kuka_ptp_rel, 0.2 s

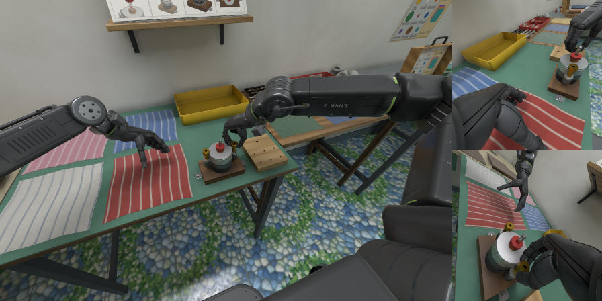R joints 122 62 -121 120 -91 45 -160, 485 -187 109, 0 0 -100, 78 62 0, 16, tips 13 25 104, 20 53 105, 5 54 105, -9 34 54, -18 33 49. L joints 90 34 -90 81 113 -64 15, 536 50 85, -52 -23 -83, -72 63 28, 81, tips 13 10 103, 18 -89 104, 3 -90 105, -11 -90 102, -24 -88 86. Torso joints 595. Base. Head -20 45. Camera 130 -29 467, 66 -24 -71, -34 -94 0

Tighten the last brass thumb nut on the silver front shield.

R: PTP_REL {A1 0.53, A2 -0.17, A3 -0.40, A4 1.06, A5 -3.39, A6 0.81, A7 6.18}
R: GRIP(1.1)
R: SET_thumb({thumb_x 0.3, thumb_y -0.7, thumb_z 0.7})
R: SET_middle({middle_x 1.0, middle_y 0.6, middle_z 0.6})
L: PTP_REL {A1 -0.01, A2 -0.03, A3 0.00, A4 -0.06, A5 0.01, A6 -0.01, A7 -0.03}
